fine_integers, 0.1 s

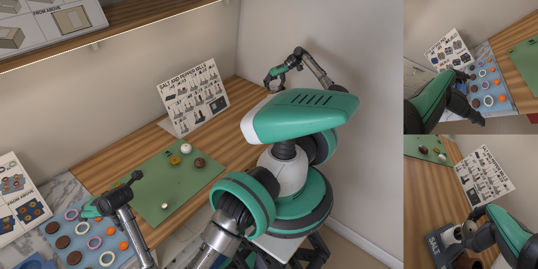R 432 -611 189, 2 -1 -100, 77 64 1, 43, tips 16 17 124, 24 74 125, 7 76 125, -10 43 56, -22 42 51. L 342 480 239, 0 0 -100, -96 -26 0, 96, tips 15 12 123, 21 -106 124, 4 -106 125, -13 -107 122, -28 -104 102. Base. Camera -231 654 1037, 52 -55 -65, -73 -69 0
43175,-61118,18897,13269,28278,-41,4307,1581,1697,12416,2445,7388,12529,658,7618,12486,-1012,4299,5588,-2210,4213,5087,34246,47985,23885,24969,-19037,41,9600,1507,1199,12309,2110,-10567,12423,398,-10621,12529,-1253,-10691,12154,-2813,-10438,10221,0,0,0

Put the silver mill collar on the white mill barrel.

43190,-61122,17464,13252,28266,-31,2807,1725,4136,11826,2272,6213,12300,643,6244,12043,-1024,4323,5578,-2173,4214,5078,34210,48006,23888,24970,-19037,48,9600,1503,1199,12309,2112,-10566,12424,395,-10620,12530,-1256,-10691,12154,-2815,-10437,10222,-2,7,0
